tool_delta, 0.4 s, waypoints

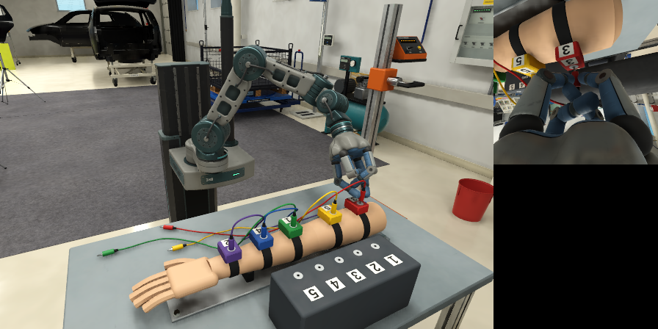R 303 386 684, 21 70 -68, 72 -58 -38, 0, tips 0 -16 156, 18 0 159, 0 -16 128, 24 0 97. Base. Camera 552, 0 42 91, 100 -1 0

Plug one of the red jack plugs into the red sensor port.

R501498503500500500500t500514493i484500492m500498498r500500502
